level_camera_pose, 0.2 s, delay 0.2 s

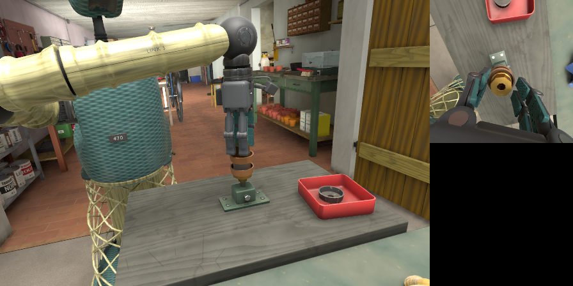R 46 201 568, -1 100 0, -33 0 -94, 54. Camera 362, -3 33 95, 100 8 0
R511550392499600500467500406054

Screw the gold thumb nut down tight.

R511550392499600500467500406010
